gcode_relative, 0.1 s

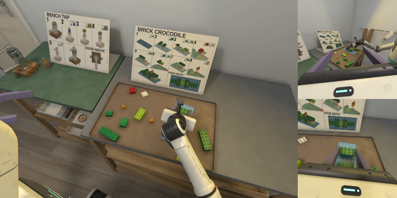R 646 -135 51, 77 3 -64, 4 -100 0, 62. L 288 335 264, 66 -75 -7, -71 -65 29, 128. Base. Camera 206 -178 692, 54 27 -80, 44 -90 -1

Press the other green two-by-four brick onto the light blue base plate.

T1 G91 G1 X0.6 Y0.1 Z-1.5 A0.0 B0.0 C0.0 S52.6
